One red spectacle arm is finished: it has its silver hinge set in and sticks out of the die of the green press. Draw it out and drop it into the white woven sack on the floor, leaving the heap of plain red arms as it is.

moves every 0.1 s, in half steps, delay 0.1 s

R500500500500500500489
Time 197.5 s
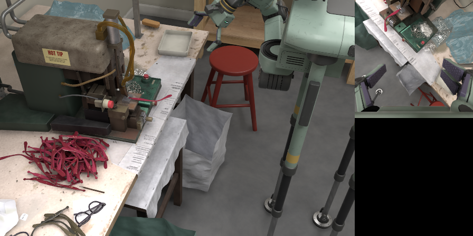C542 R515693582442582501455467583120e596699638

R496502496500502500500
R491506489498504500477e508484497
R479514475494510499500e505468494
R468522462490516501475
R454532444488522501500
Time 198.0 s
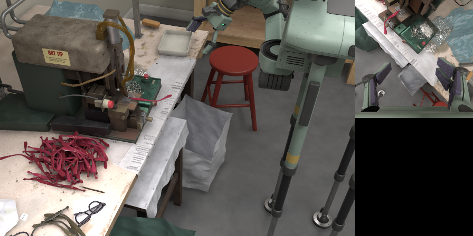C542 R513695579442582502459469586098e596695637

R442540431486526502481
R436544426484530502500
R434546422482532502481
R434544422482532502500e394438474
R433546420482532502481e356474475
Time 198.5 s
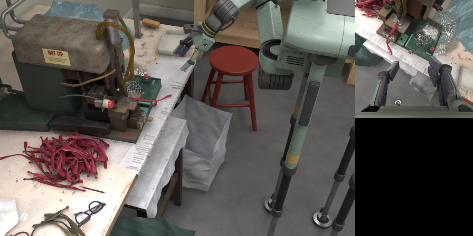C542 R498706562443582505482481597066e583678633

R433546420482530502500e332510473
R433544420482530502480e337516461
R440538427484528502500e367510452
R449534438488526503500e386520455
R461528453490520501500e414526464
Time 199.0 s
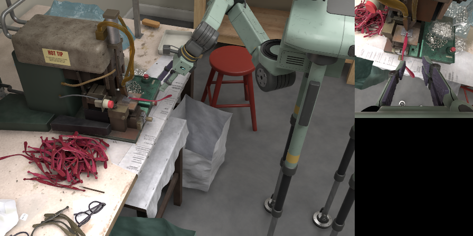C542 R482717542445583508508496600040e546676624

R475518469492512501500e448516476
R488508484496506502500e477504487
R495502493
hold
hold
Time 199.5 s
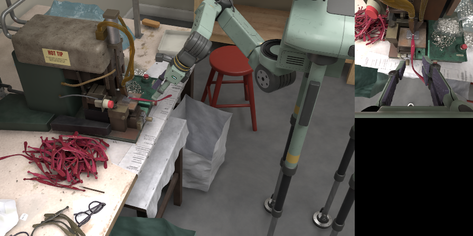C542 R477720536445583509516500599040e533679618

R500500500
R496506500
R492512501500500500496
R486524502
R480532502500500500488
R474538501
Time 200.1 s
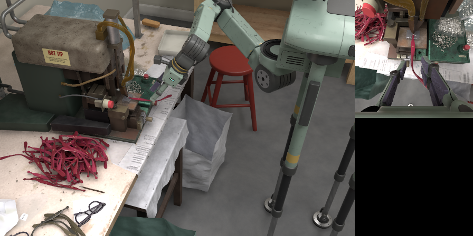C542 R475724537445583509516500599035e533680618

R474538501500500500491
R482528502
R488516501
R494508499
hold
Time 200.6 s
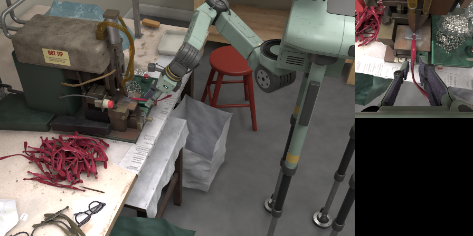C542 R470731537445583509516500599023e530683618

hold
R500500500500500500477
hold
hold
hold
hold
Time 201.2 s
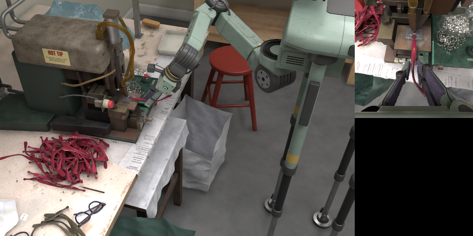C542 R470731537445583509516500599012e530683618

R502498502
hold
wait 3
R506498501
R510498499
R513498493500506500500
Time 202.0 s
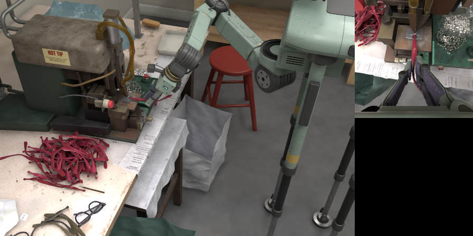C542 R470731537445583509516500599008e530684618

R516498488500512500500
R516498482500520500500
R517498478500524500500
R517498478500522500500
R516498480498516500500
